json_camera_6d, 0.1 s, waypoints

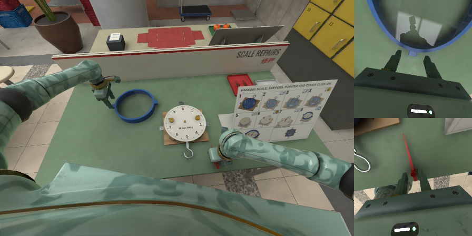R 180 189 580, 1 52 85, 99 -12 7, 28. L -365 -91 722, 1 53 85, 12 84 -53, 60. Base. Head 9 58. Camera 632, 0 -53 -85
{"right": {"position": [0.180, 0.189, 0.580], "rotation": [-0.135, -0.844, 0.519, 0.991, -0.118, 0.066], "gripper": 0.028}, "left": {"position": [-0.365, -0.091, 0.722], "rotation": [0.993, -0.102, 0.056, 0.117, 0.840, -0.530], "gripper": 0.060}, "base": [0.000, 0.000, 0.000], "head": [0.163, 1.014]}

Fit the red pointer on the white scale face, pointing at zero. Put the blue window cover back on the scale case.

{"right": {"position": [0.182, 0.200, 0.597], "rotation": [-0.134, -0.845, 0.518, 0.991, -0.116, 0.066], "gripper": 0.028}, "left": {"position": [-0.368, -0.071, 0.753], "rotation": [0.995, -0.085, 0.047, 0.098, 0.841, -0.532], "gripper": 0.044}, "base": [0.000, 0.000, 0.000], "head": [0.176, 1.000]}
